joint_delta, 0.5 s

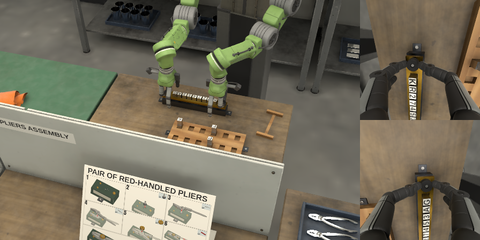R joints -12 -12 62 53 124 143 -55, 468 -118 60, -11 -3 -99, -98 -19 11, 19, tips 18 -4 142, 18 32 148, -18 60 147, -18 -60 147. L joints -14 -19 62 63 124 146 -33, 431 94 59, -11 -2 -99, 98 18 -11, 20, tips 19 2 141, 18 -33 148, -18 -60 147, -18 60 147. Torso joints 750. Base. Camera 1672 606 1330, -61 -34 -71, -46 88 -3

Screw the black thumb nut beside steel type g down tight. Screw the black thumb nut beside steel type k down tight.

R506508481517508504563485t500514492i500472492m500500500r500500500 L493495516482496497440485t499485490i500526493m500500500r500500500 B500500500
